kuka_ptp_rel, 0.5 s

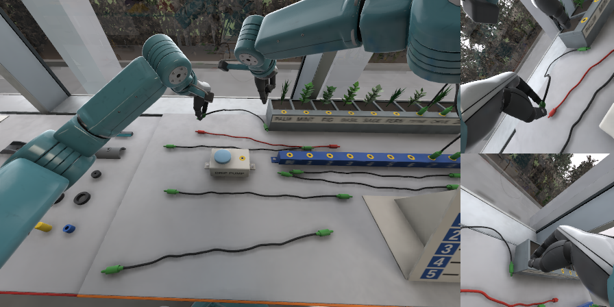R joints 131 0 -134 65 91 -69 89, 685 -116 141, 1 -15 -99, 87 -49 8, 0, tips 15 39 125, 17 52 126, 6 44 74. L joints 82 21 -54 92 40 -90 34, 632 90 117, 4 9 -100, -95 30 -1, 2, tips 14 -35 125, 15 -59 127, 7 -44 66. Torso joints 191. Base. Head 0 50. Camera 197 0 439, 64 0 -77, 0 -100 0

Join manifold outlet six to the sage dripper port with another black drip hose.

R: PTP_REL {A1 -0.16, A2 0.18, A3 0.09, A4 -0.01, A5 -0.18, A6 0.04, A7 -0.04}
R: SET_thumb({thumb_x -0.1, thumb_y 3.3, thumb_z -1.0})
R: SET_index({index_x -0.1, index_y -3.5, index_z -2.2})
R: SET_middle({middle_x 0.1, middle_y 0.0, middle_z -5.7})
L: PTP_REL {A1 -0.02, A2 -0.14, A3 -0.10, A4 -0.13, A5 -0.10, A6 0.02, A7 0.03}
L: GRIP(0.0)
SET_base({forward 0.0, left -2.7, turn_left 0.00})
